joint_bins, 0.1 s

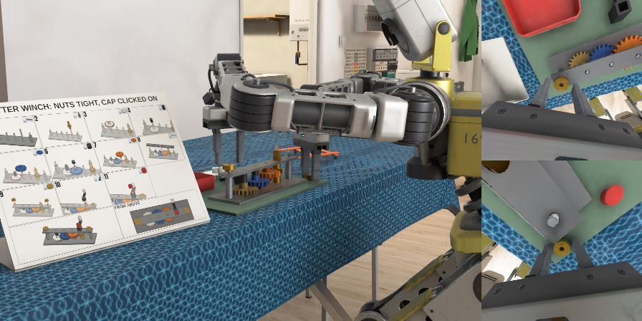R joints 93 45 -93 123 -88 88 -149, 352 -141 23, 0 0 -100, 74 -68 0, 41. L joints 95 36 -81 95 96 -102 14, 458 147 108, 0 0 -100, -72 -70 0, 41. Torso joints 235. Base. Camera -129 1415 367, 40 -90 -19, -92 -40 0

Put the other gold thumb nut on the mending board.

128 128 128 128 128 128 128 95 127 129 127 129 127 129 128 94 128 128 128 128
